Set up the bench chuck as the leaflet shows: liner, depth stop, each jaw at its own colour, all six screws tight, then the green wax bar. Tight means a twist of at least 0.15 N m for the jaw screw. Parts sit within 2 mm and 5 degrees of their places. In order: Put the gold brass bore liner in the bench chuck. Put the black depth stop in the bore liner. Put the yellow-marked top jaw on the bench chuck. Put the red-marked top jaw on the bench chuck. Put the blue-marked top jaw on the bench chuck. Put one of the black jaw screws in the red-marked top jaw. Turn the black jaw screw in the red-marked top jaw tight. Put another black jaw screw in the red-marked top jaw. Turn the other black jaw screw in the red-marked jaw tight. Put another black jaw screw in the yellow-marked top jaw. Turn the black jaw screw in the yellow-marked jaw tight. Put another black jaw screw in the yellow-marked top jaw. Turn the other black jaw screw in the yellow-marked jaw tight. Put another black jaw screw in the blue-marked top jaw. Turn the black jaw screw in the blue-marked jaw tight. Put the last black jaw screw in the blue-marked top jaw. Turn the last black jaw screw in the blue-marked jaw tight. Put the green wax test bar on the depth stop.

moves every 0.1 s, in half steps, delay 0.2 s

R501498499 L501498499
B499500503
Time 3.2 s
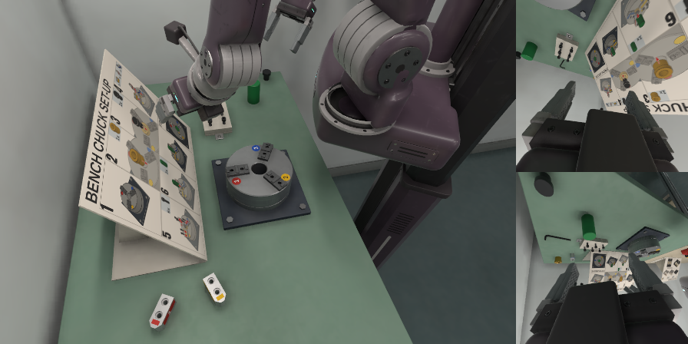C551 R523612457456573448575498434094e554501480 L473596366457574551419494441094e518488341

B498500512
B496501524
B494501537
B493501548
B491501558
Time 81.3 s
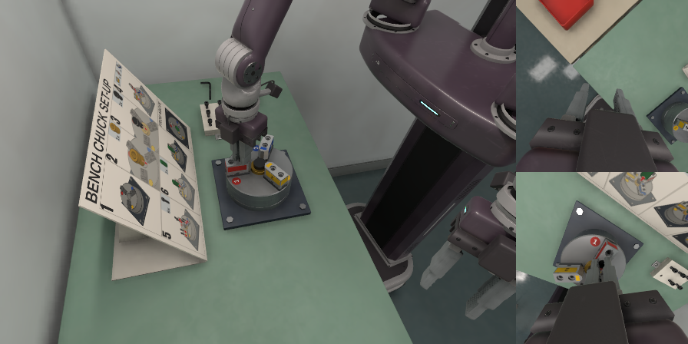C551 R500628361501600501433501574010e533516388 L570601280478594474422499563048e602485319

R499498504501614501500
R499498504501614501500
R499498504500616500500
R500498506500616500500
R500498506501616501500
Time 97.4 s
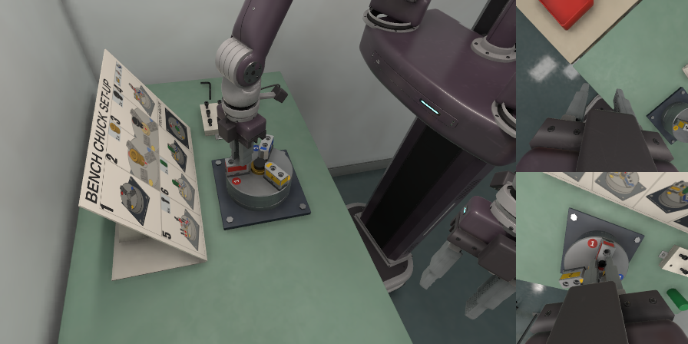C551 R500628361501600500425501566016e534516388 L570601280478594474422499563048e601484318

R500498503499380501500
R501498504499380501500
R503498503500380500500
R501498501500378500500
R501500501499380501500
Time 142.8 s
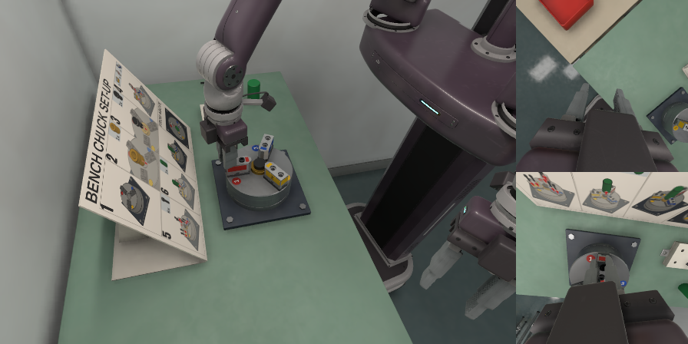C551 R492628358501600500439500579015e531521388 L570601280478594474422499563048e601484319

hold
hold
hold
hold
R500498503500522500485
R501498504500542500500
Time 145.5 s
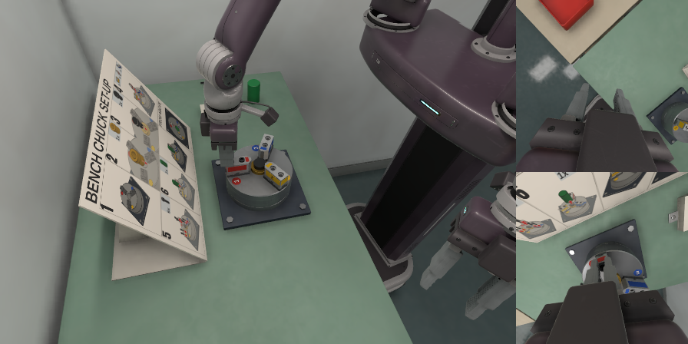C551 R492628360501600500498500600024e530521389 L570601280478594474422499563048e601484318

R503496503
R501488507499498501500
R499480518499494501500
R496484547500488500500
R494496575501480499500
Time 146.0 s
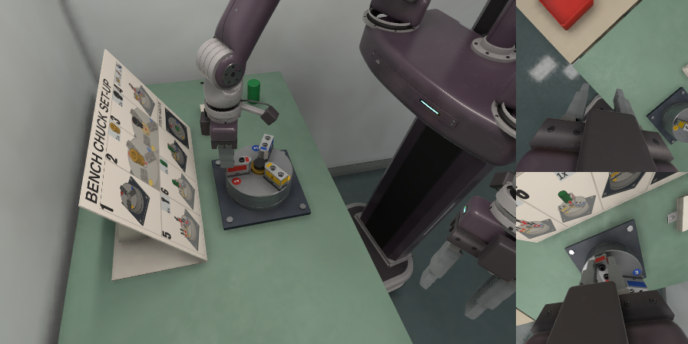C551 R491627360500600500497500600023e531518390 L570602280478594474422499563048e601484318

R490504596500470500500
R488510609500460500500
R487514613500452500500
R487516616501444501500
R488516615501440501500
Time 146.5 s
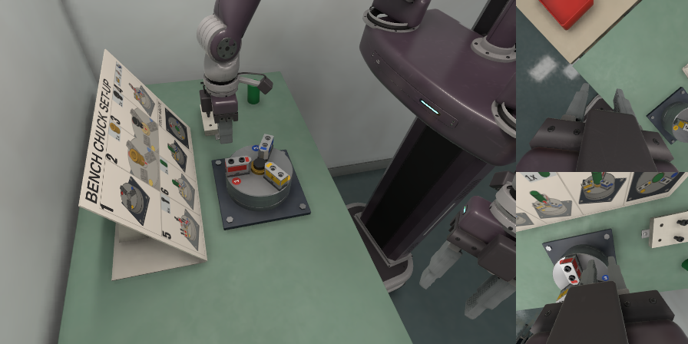C551 R489627380501600499475501597023e528515400 L570602280478594474422499563048e601484318

R490518613503440500500
R488524612501446501500
R487530608501454501500
R490540593501464501500
R492548576501472501500
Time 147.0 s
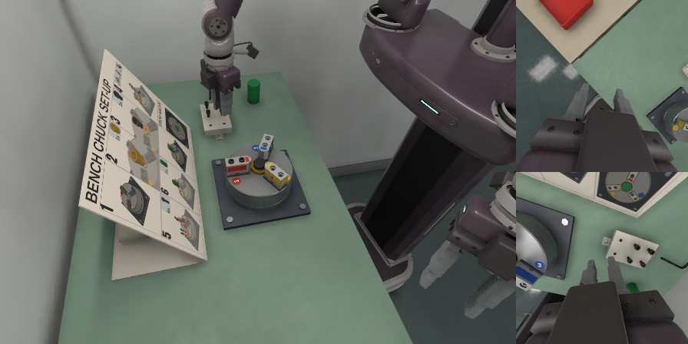C551 R486632409501600499430502571023e522516417 L570601280478594474422499563048e601484318

R495550548501478501500
R499546521503484500500
R500534508
R501522501
hold
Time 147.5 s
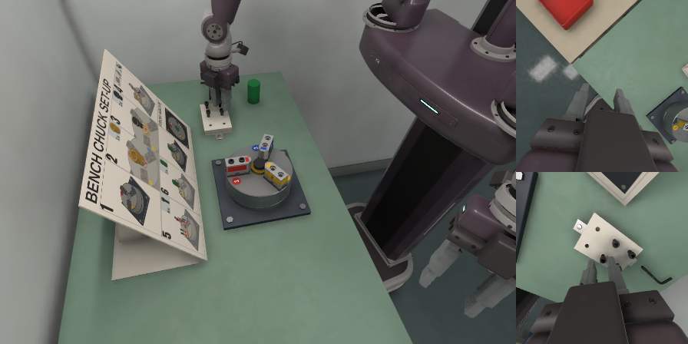C551 R484645426502600499414502551023e516527428 L570601281478594474422499563048e601484318

hold
hold
hold
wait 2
R501500501499500501476
hold
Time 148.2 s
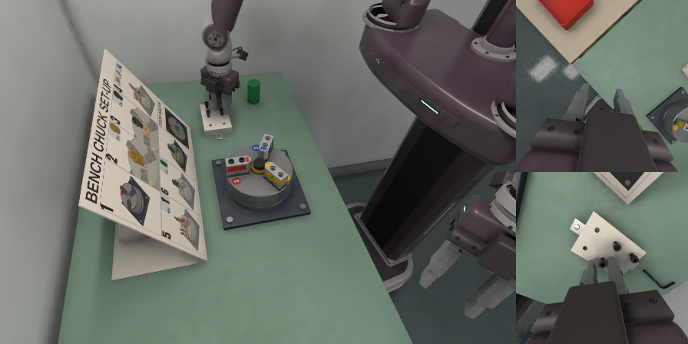C551 R483647426501600500414501551023e516528427 L570601280478594474422499563048e601484318

R501498501500500500500
hold
R501496499
R501488499
R503480500
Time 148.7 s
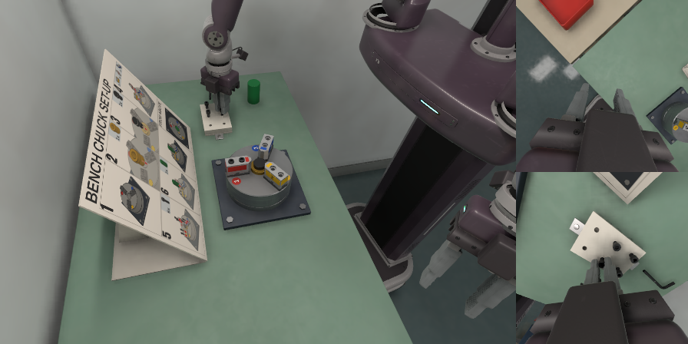C551 R483647426501600499414501551012e516528427 L570601281478594474422499563048e601485318

R503474500
R503470500500498500500
R506462491500488500500
R511452480500476500500
R521446459500460500500
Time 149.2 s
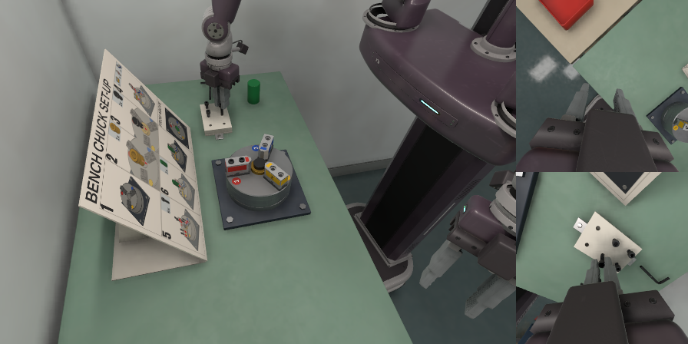C551 R484640425501600499412501548012e518522427 L570601281478594474422500563048e601485318

R532444439500444500500
R540448422500430500500
R543452413499420499500
R544460412499414499500
R544464412499408499500
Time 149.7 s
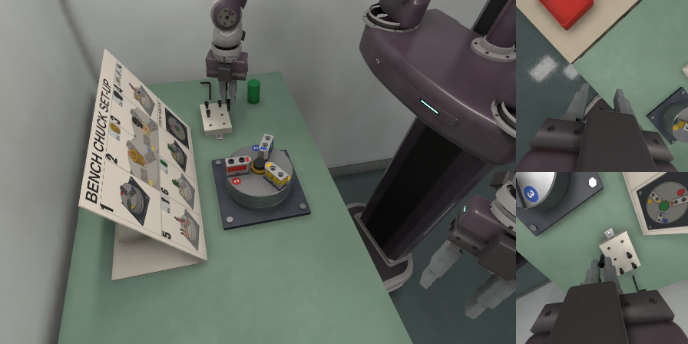C551 R492627409500600500400500496012e527510417 L570601280478594474422500563048e602485319

R543466413499406499500
R542464415499404499500
R543464413499404499500
R544466412497404500500
R546468410497408500500
